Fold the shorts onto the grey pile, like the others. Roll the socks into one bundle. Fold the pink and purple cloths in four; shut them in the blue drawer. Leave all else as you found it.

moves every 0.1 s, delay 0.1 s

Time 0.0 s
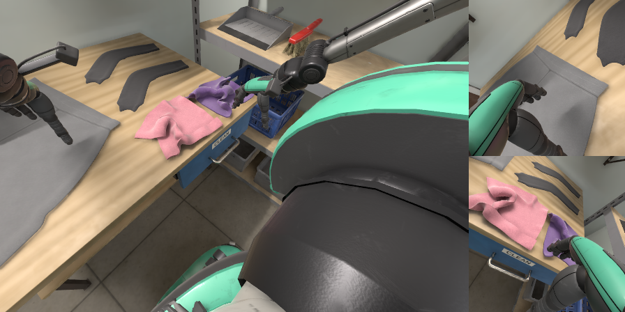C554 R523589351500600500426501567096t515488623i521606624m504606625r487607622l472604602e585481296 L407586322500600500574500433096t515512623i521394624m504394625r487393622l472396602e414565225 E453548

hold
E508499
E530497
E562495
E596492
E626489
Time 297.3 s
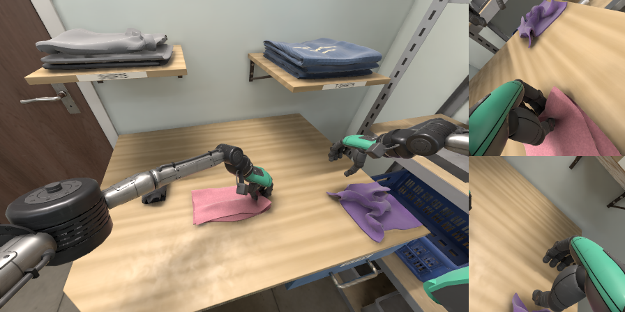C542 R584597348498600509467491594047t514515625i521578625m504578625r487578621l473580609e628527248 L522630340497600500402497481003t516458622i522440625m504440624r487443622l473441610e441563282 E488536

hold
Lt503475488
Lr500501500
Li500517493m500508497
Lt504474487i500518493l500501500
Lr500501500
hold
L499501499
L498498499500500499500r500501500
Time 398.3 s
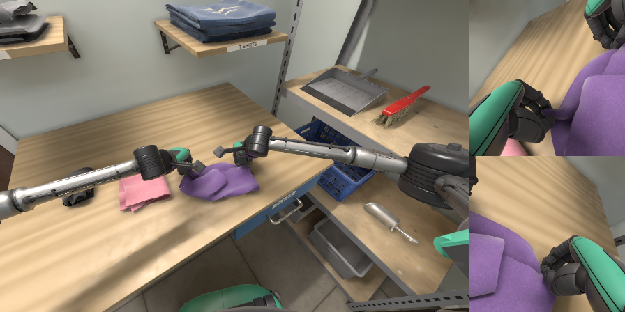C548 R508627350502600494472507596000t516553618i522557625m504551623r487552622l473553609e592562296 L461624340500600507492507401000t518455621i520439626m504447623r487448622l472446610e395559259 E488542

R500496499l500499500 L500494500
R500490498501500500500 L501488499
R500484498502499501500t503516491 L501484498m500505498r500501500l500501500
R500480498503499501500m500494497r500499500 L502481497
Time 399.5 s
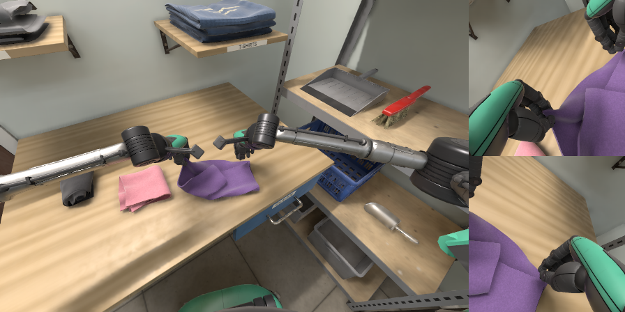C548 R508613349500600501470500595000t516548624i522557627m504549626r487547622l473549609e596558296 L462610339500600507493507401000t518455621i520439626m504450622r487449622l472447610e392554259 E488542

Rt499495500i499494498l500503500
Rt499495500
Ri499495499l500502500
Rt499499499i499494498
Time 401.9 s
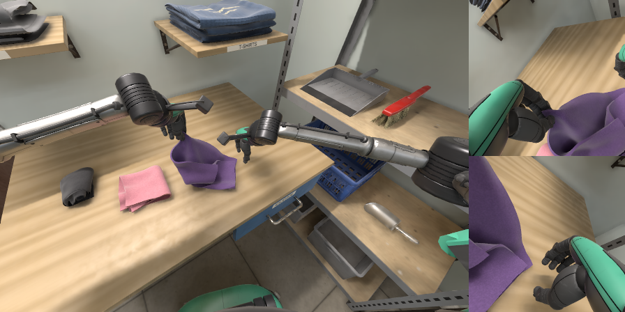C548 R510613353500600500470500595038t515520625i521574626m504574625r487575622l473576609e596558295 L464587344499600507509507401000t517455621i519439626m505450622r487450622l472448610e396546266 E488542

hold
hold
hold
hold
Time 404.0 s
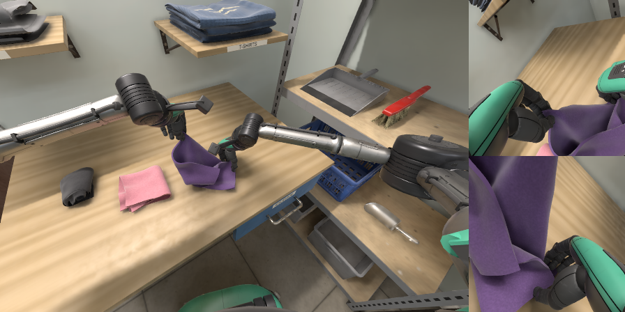C548 R499624349508599489443514581039t515520625i521574626m504574625r487575622l473576609e585561300 L464587344499600507509507401000t517455621i519439626m505450622r487450622l472448610e396547266 E488542

R513499479
R513499479
R513498478
R513497478
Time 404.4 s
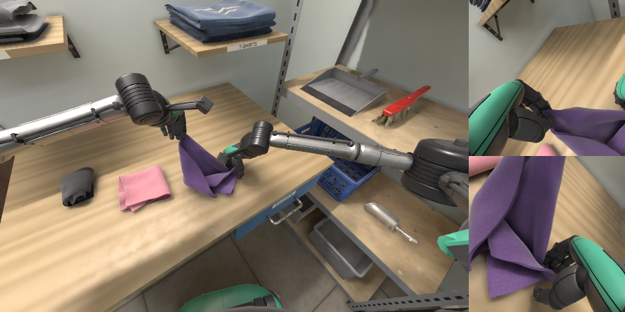C548 R504624341508599489443513581039t515520625i521574626m504574625r487575622l473576609e593560297 L464587344499600507509507401000t517455621i519439626m505450622r487450622l472448610e396547266 E488542

R513496479
R513495480
R513490484501503501500
R512483488502506502500
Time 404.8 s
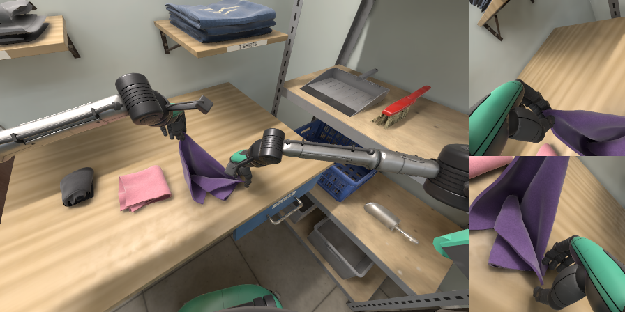C548 R509622333508599489443513581039t515520625i521574626m504574625r487575622l473576609e600559292 L464587344499600507509507401000t517455621i519439626m505450622r487450622l472448610e396547266 E488542

R513477492503509502500
R513474495504510502500
R510479504504513502500
R504487514504514502500
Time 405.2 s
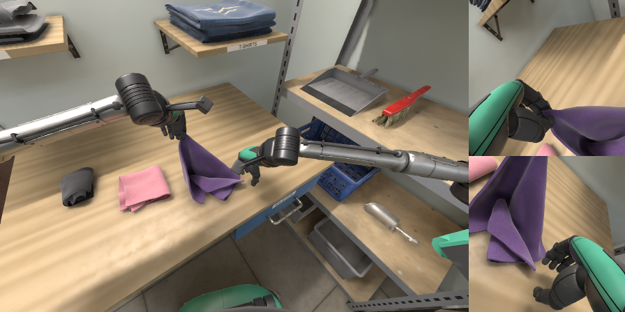C548 R514613330503600494453507588039t515520625i521574626m504574625r487575622l473576609e606555288 L464587344499600507509507401000t517455621i519439626m505450622r487450622l472448610e396547266 E488542

R498493526504515501500e489501511
R494495534504514501500
R493496531503511501500
R494498522502507501500
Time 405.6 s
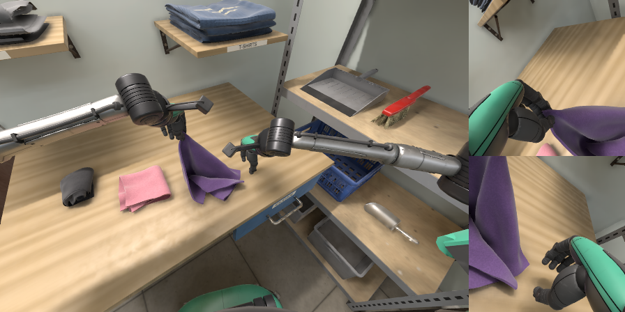C548 R513610341500600499472501596039t515520625i521574626m504574625r487575622l473576609e603556291 L464587344499600507509507401000t517455621i519439626m505450622r487450622l472448610e396547266 E488542

R497499512
R499499504501501500500
R500500500
hold
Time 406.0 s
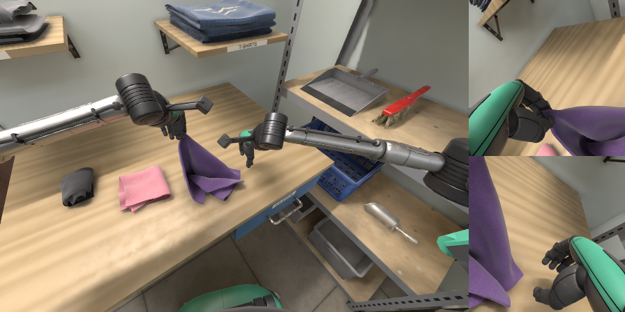C548 R512610345500600500476500597039t515520625i521574626m504574625r487575622l473576609e599557293 L464587344499600507509507401000t517455621i519439626m505450622r487450622l472448610e396547266 E488542

hold
hold
hold
R496501500500502500500
R492504500500504500500
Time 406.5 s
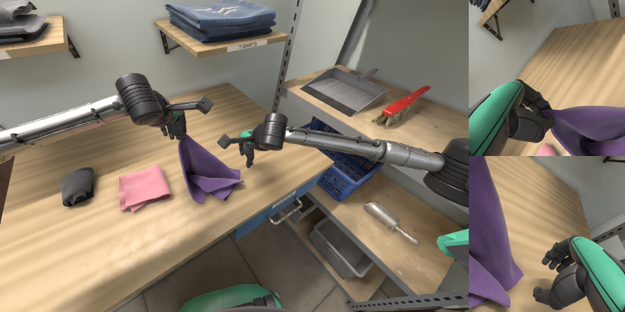C548 R512610345500600500476500597039t515520625i521574626m504574625r487575622l473576609e599557293 L464587344499600507509507401000t517455621i519439626m505450622r487450622l472448610e396547266 E488542

R485508501501507500500
R481511501502509500500
R481514500502510500500
R484516499502510500500
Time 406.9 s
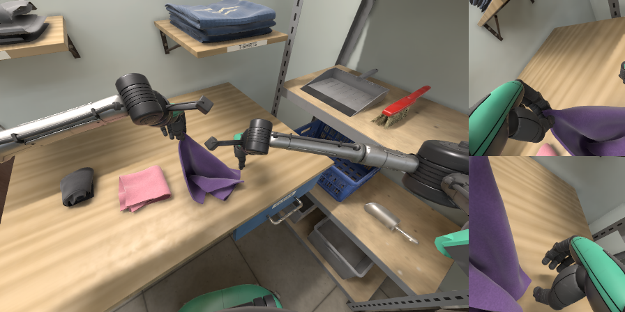C548 R505614346500600502488498599039t515520625i521574626m504574625r487575622l473576609e591562297 L464587344499600507509507401000t517455621i519439626m505450622r487450622l472448610e396547266 E488542

R489518499502508500500
R492518498
R496518497e494505501
R497517498
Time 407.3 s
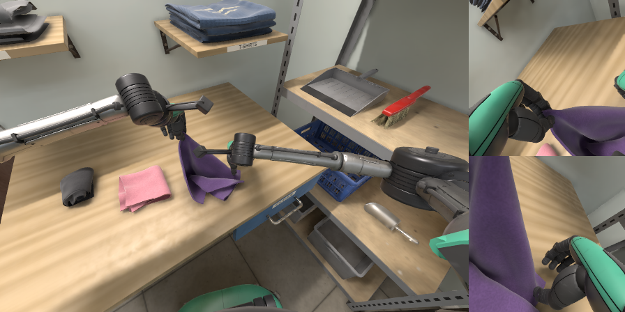C548 R502621345500600503496497600039t515520625i521574626m504574625r487575622l473576609e586566298 L464587344499600507509507401000t517455621i519439626m505450622r487450622l472448610e396547266 E488542

R498514499
R498511499
R500508500
R500507499
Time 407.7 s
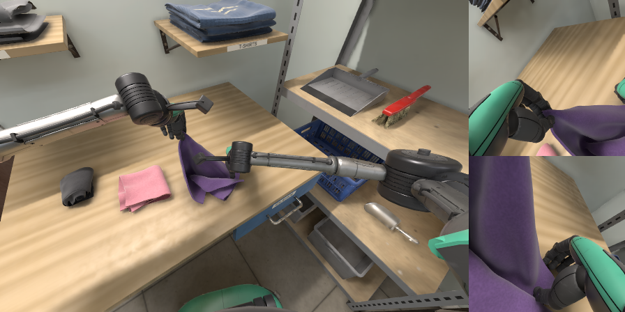C548 R501626345500600504495496600039t515520625i521574626m504574625r487575622l473576609e585567297 L464587344499600507509507401000t517455621i519439626m505450622r487450622l472448610e396546266 E488542

hold
R501506499
R501506500t501499500
hold
Rt501499500
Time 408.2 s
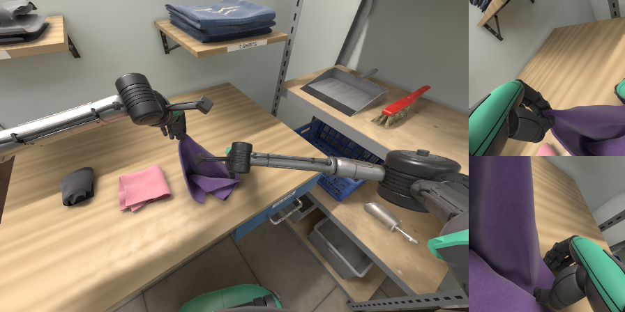C548 R501626345499600503495497600039t514520624i521574626m504574625r487575622l473576609e585568298 L464587344499600507509507401000t517455621i519439626m505450622r487450622l472448610e396547266 E488542

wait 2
Rt501501500i500497499m500499499r500495500l500496500
Rt501506499i500495499m500498499r500493500l500493500
Rt501500501i500499500m501500500r500498500l500498500
Rt501505500i500498500m500499500r500497500l500497500
Rt502511499i500495499m500497500
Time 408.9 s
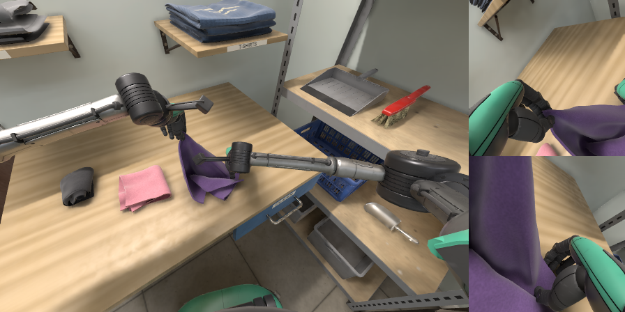C548 R501626345499600503495497600036t514521624i521571625m504573625r487570622l473572609e585568298 L464587344499600507509507401000t517455621i519439626m505450622r487450622l472448610e396547266 E488542

Rt502513498i500493499r500497500l500497500
Rt502519496i500491498m500494499r500497500l500497500
Rt501513497m500495499r500496500l500497500
Rt501510498i500494499m500495499r500496500l500496500
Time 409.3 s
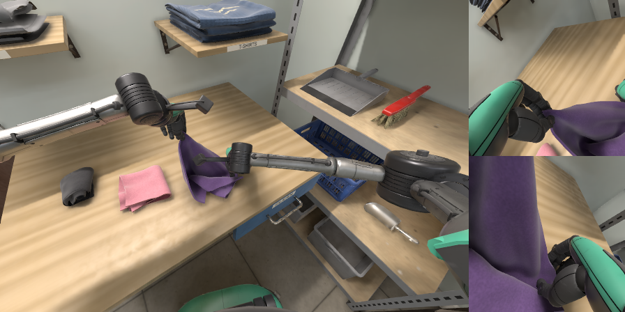C548 R501627345500600503495497600014t516536621i521562624m504568624r487566622l473568609e585568297 L464587344499600507509507401000t517455621i519439626m505450622r487450622l472448610e396546266 E488542

Rt500503500i500497500m500496500r500496500l500496500
Rt500498501i500499500r500496500l500496500
Ri500498500r500496500l500496500
Rt499496502i500499501
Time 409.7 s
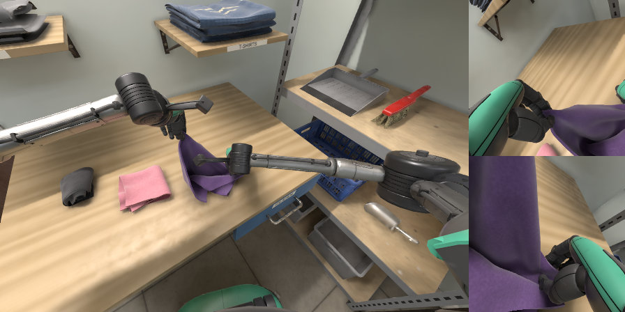C548 R501627345500600504495496600007t516540621i521560624m504563624r487561622l473563609e585568297 L464587344499600507509507401000t517455621i519439626m505450622r487450622l472448610e396546266 E488542

Rt500501501i500497500m500498500
Rt500503500i500496499m500497500r500499500l500499500
Rt501510497i499492497m500495499r500498500l500498500
Ri499492498r500497500l500497500
Rt501515494i499489497m500495499
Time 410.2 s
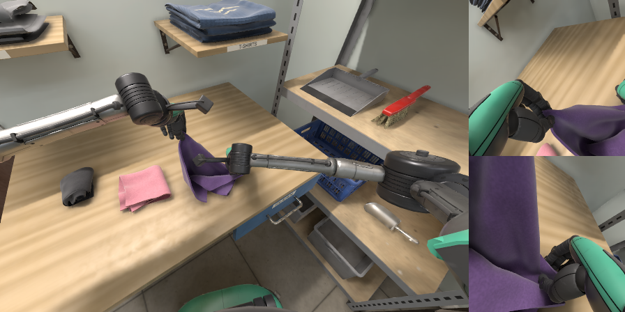C548 R501627345499600504495496600002t517542621i520559624m504560624r487558622l473560609e585568297 L464587344499600507509507401000t517455621i519439626m505450622r487450622l472448610e396546266 E488542

Ri500488496m501494498r500498500
Rt502520490i500485494m501493497r500498500l500498500
Rt502520490m501492497r500498500
Rt502521490i499484494
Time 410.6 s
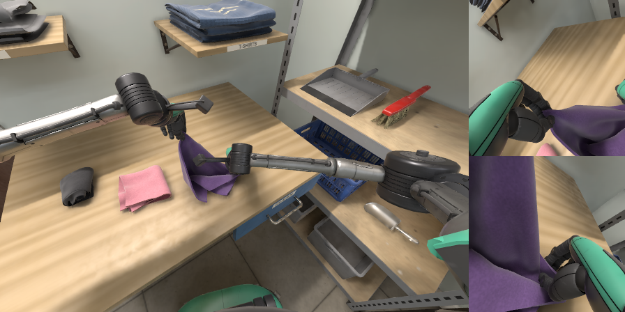C548 R501627345500600504495496600000t517543621i521558625m504559624r487555622l473557609e585568297 L464587344499600507509507401000t517455621i519439626m505450622r487450622l472448610e396546266 E488542

Rt502521489
Rt502522489i499483493m500492497r500499500l499499500
Ri500482493m500491497l499498500
Rt502523489r500499500
Rr500499500
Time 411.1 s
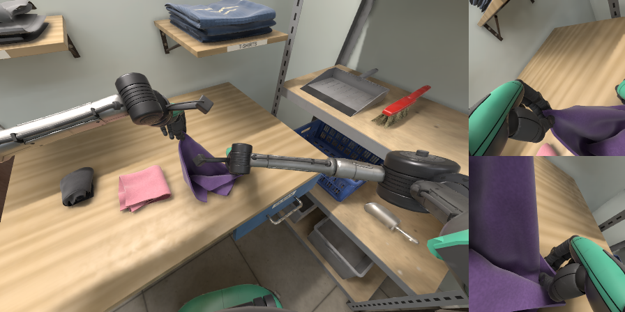C548 R501627345500600504495496600000t517543621i522558625m504558625r487554622l472555609e585568297 L464587344499600507509507401000t517455621i519439626m505450622r487450622l472448610e396547266 E488542

Ri497482493m500490496r500498500l500499500
Rt501524488
Ri496481492l500499500
Rm501490496r500499500l500499500
Ri498480492l500499500
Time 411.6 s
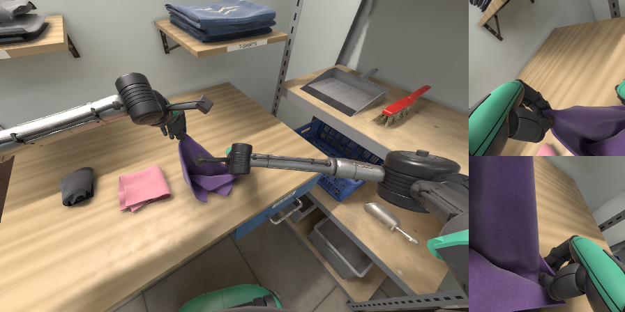C548 R501627345499600504495496600000t516543622i519558625m504557625r487552622l472554609e585568297 L464587344499600507509507401000t517455621i519439626m505450622r487450622l472448610e396547266 E488542

Rr500499500
R501502499t503525488l500499500
R500500499r500499500
R501495501499499500500t502525487m501490495
